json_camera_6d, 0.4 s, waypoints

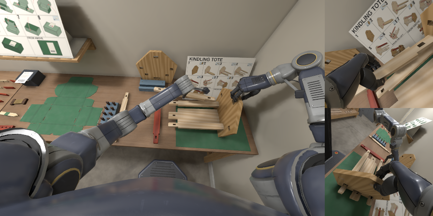R 368 -45 575, -3 49 87, -99 -10 2, 12, tips 15 32 124, 25 59 125, 7 59 125, -10 42 56, -22 42 51. L 137 -88 731, 1 48 88, -26 85 -46, 30, tips 14 -25 124, 20 -70 125, 4 -70 125, -12 -69 122, -27 -66 110. Base. Head 4 60. Camera 1604, 0 -50 -87
{"right": {"position": [0.368, -0.045, 0.575], "rotation": [-0.101, 0.863, -0.495, -0.994, -0.104, 0.022], "gripper": 0.012, "thumb": [0.015, 0.032, 0.124], "index": [0.025, 0.059, 0.125], "middle": [0.007, 0.059, 0.125], "ring": [-0.010, 0.042, 0.056], "little": [-0.022, 0.042, 0.051]}, "left": {"position": [0.137, -0.088, 0.731], "rotation": [0.966, 0.222, -0.132, -0.258, 0.847, -0.464], "gripper": 0.030, "thumb": [0.014, -0.025, 0.124], "index": [0.020, -0.070, 0.125], "middle": [0.004, -0.070, 0.125], "ring": [-0.012, -0.069, 0.122], "little": [-0.027, -0.066, 0.110]}, "base": [0.000, 0.000, 0.000], "head": [0.061, 1.048]}

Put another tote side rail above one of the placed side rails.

{"right": {"position": [0.370, -0.041, 0.581], "rotation": [-0.102, 0.860, -0.499, -0.994, -0.104, 0.026], "gripper": 0.000, "thumb": [0.019, 0.063, 0.111], "index": [0.021, 0.043, 0.118], "middle": [0.005, 0.045, 0.117], "ring": [-0.010, 0.043, 0.056], "little": [-0.021, 0.041, 0.052]}, "left": {"position": [0.174, -0.094, 0.737], "rotation": [0.992, 0.103, -0.066, -0.122, 0.876, -0.466], "gripper": 0.015, "thumb": [0.014, -0.056, 0.113], "index": [0.020, -0.052, 0.120], "middle": [0.004, -0.061, 0.122], "ring": [-0.013, -0.062, 0.120], "little": [-0.027, -0.066, 0.109]}, "base": [0.000, 0.000, 0.000], "head": [0.058, 1.047]}
